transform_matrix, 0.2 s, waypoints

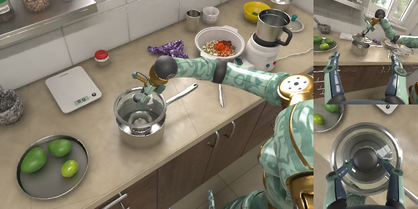R 487 -178 183, 47 -2 -88, -3 -100 0, 32, tips 0 -23 96, 0 21 96. L 293 158 245, 48 -87 -7, -85 -49 21, 83, tips 0 50 96, 0 -49 97. Camera 329 394 875, 11 -62 -78, -98 -18 0
right matrix: 0.883 -0.031 0.468 0.487 -0.025 -1.000 -0.018 -0.178 0.468 0.004 -0.884 0.183; gripper: 0.032; thumb: 0.000 -0.023 0.096; index: 0.000 0.021 0.096
left matrix: 0.219 -0.847 0.484 0.293 0.042 -0.487 -0.872 0.158 0.975 0.211 -0.071 0.245; gripper: 0.083; thumb: 0.000 0.050 0.096; index: 0.000 -0.049 0.097

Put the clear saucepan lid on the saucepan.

right matrix: 0.883 -0.044 0.468 0.487 -0.037 -0.999 -0.023 -0.178 0.469 0.003 -0.883 0.184; gripper: 0.018; thumb: 0.000 0.004 0.084; index: 0.000 -0.017 0.073
left matrix: 0.218 -0.847 0.484 0.292 0.042 -0.487 -0.872 0.158 0.975 0.210 -0.071 0.245
